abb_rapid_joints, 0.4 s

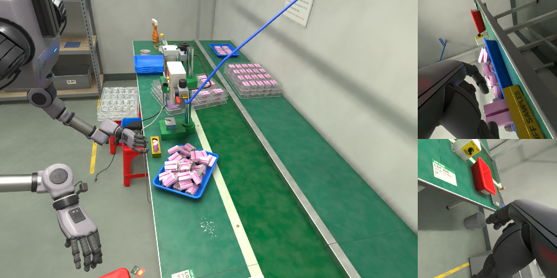R joints -47 26 122 -35 -71 63, 189 -479 172, -19 -40 -90, 77 -62 12, 96, tips 15 -12 123, 26 105 124, 5 106 125, -16 106 122, -40 102 103. L joints -22 -6 68 -53 44 -42, 371 118 62, 96 6 -27, -10 98 -15, 29, tips 16 -16 108, 24 -76 110, 5 -43 74, -11 -40 66, -27 -38 59. Torso joints 572. Base. Camera 419 -916 912, 19 77 -61, 98 -17 8
T_ROB_R: MoveAbsJ [-47.3,25.8,122.2,-34.7,-71.3,63.1], vmax, fine, tool0;
T_ROB_R: g_MoveTo 96.0;
T_ROB_R: Set_thumb [15.0,-12.1,123.1];
T_ROB_R: Set_index [25.9,105.4,124.4];
T_ROB_R: Set_middle [5.0,106.3,125.3];
T_ROB_R: Set_ring [-16.1,106.2,121.7];
T_ROB_R: Set_little [-39.7,102.0,103.2];
T_ROB_L: MoveAbsJ [-21.9,-6.4,68.5,-53.4,44.4,-42.1], vmax, fine, tool0;
T_ROB_L: g_MoveTo 28.9;
T_ROB_L: Set_thumb [15.7,-15.9,108.1];
T_ROB_L: Set_index [23.6,-76.3,110.0];
T_ROB_L: Set_middle [5.0,-43.3,73.8];
T_ROB_L: Set_ring [-11.3,-40.1,66.0];
T_ROB_L: Set_little [-27.1,-37.9,59.0];
Set_torso [572.0];
Set_base [0.0,0.0,0.0];

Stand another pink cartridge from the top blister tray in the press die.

T_ROB_R: MoveAbsJ [-47.3,25.7,122.2,-34.8,-71.2,63.0], vmax, fine, tool0;
T_ROB_R: Set_thumb [15.0,-12.0,123.1];
T_ROB_L: MoveAbsJ [-35.2,-2.6,85.4,-57.4,43.5,-33.4], vmax, fine, tool0;
T_ROB_L: g_MoveTo 29.3;
T_ROB_L: Set_thumb [15.8,-15.8,108.0];
T_ROB_L: Set_index [23.1,-76.4,110.0];
T_ROB_L: Set_middle [5.0,-43.3,73.5];
T_ROB_L: Set_ring [-11.5,-40.4,65.7];
T_ROB_L: Set_little [-27.4,-37.8,58.6];
